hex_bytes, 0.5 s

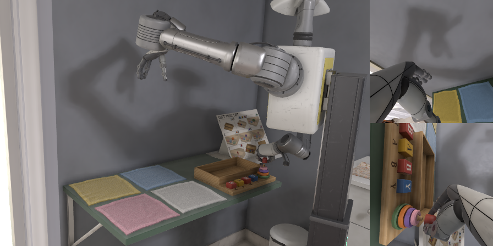R 433 556 1692, 20 66 73, -95 -3 30, 10, tips 16 32 134, 17 68 135, 7 49 68, -11 47 60. L -129 141 1545, 0 100 0, 87 0 -49, 104, tips 9 10 133, 25 -112 135, 6 -113 135, -11 -113 131. Base. Camera 669, 1 22 98, 100 -4 0

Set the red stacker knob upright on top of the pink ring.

80E7F6812800800800FFF800800800800800800800800800800800800800800800800800800000800800800800800800800800800800800800800800800
